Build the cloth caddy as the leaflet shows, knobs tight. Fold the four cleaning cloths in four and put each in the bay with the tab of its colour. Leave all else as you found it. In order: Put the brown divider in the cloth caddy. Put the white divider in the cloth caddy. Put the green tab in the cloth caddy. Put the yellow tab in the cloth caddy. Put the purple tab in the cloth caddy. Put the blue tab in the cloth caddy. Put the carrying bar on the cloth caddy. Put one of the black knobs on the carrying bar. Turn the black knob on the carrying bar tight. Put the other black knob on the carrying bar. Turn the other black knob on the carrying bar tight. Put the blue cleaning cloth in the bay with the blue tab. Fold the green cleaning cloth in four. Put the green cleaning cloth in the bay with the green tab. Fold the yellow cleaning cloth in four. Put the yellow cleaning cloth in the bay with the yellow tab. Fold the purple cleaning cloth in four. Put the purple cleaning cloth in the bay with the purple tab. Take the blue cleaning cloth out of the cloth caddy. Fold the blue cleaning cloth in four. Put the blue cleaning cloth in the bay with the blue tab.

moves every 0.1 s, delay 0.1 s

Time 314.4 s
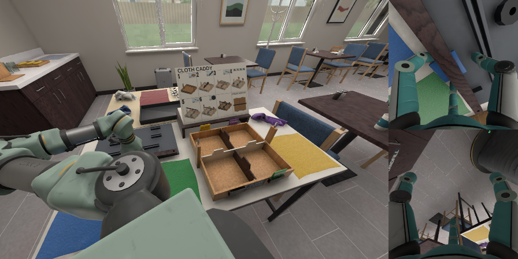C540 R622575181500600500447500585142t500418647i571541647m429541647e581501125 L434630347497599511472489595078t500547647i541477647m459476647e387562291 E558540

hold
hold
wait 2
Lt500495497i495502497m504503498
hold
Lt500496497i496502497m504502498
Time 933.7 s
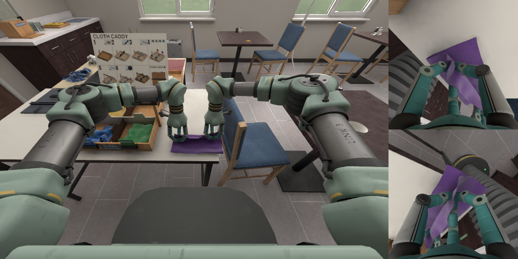C547 R522625352500597474501474403000t500491644i505504643m495503642e575547325 L482624349501597474499526597000t500509644i505496643m494496643e424554324 E500548

R500499500502500500500 L500498500502500500500
R500499500503500500500t500514492i483489487m516491489 L500499501503500500500t500486492i484511488m517510487
R501498501503500500500t500512493i485490489m514492490 L500499501503501500500t500490494i488508492m513508491
R501498501504500500500t500511494i486491490m512493492 L500499502504501500500t500491496i490507494m511507493
R500498502505500500500t500508496i491494494m508495495 L500499502505501500500t500495497i495505496m506504496
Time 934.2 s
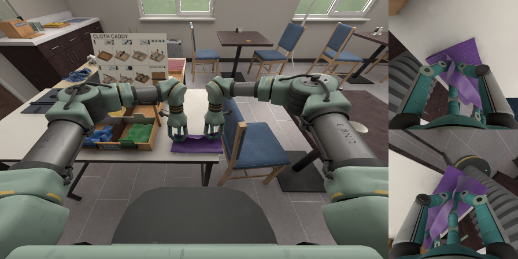C547 R523625353500597477501477403000t500490644i506504643m495503642e576547325 L482624350501597477499523597000t500509644i505496643m494496643e424554324 E500548

R500498502506501500500t500498500i502500500m497501501 L500499503506501500500t500502501i503499501m497499501
R500498502506501500500t500491502i511505503m488506504 L500499504506501500500t500510502i512495503m489494503
R501498503507501500500t500492502m489506504 L500498505507502500500t500508502i511495503m490495503
R501499503507501500500t500488502i513508503m486508503 L500499505507502500500t500512501i513493502m487493502
R501499504508501500500t500495501i506503501m494504501 L501499505508502500500t500504500i505497501m495497501
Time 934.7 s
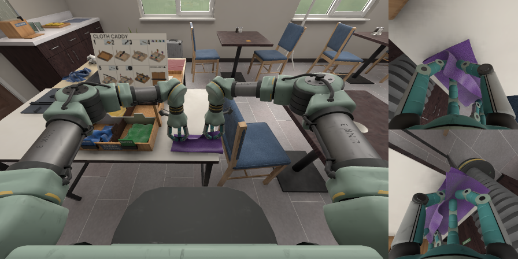C547 R523624354500599484500484401018t500482646i515508646m485508646e578546324 L482624352500599484501516599018t500518647i515492646m485492646e423553324 E500548

R500499504508500500500t500492500i508505500m492505500 L500499505508502500500t500509500i508495500m492495500
R500499504508500500500t500497500i503502500m497502500 L501499505508502500500t500503500i503498500m497498500
R500499504508500500500t500492500i507504500m493504500 L501499506508502500500t500508500i508496500m493496500
R500499504508500500500t500496500i503502500m497502500 L501499506508502500500t500503500i503498500m497498500
R501499504508500500500t500492500i507504500m493504500 L501499506508502500500t500508500i507496500m493496500
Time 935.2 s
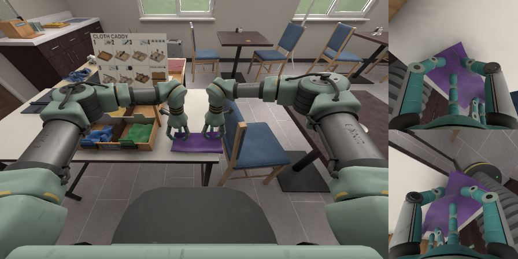C547 R523625357500600494500494400040t500472647i524514647m476514647e580545324 L482625355500600494503506600040t500528647i524486646m476486647e422553324 E500548

R501499504508500500500t500497500i503502500m497502500 L500499506508502499500t500503500i503498500m497498500
R501499504508500500500t500494500i506504500m494504500 L500499506508502499500t500507500i506496500m493496500
R500499504507500500500t500497500i503502500m497502500 L500499505507502499500t500503500i503498500m497498500
R500499503506500500500t500494500i505503500m495503500 L500499505506501500500t500506500i505497500m495497500
R500499503505500500500t500497500 L500499504505501500500t500503500
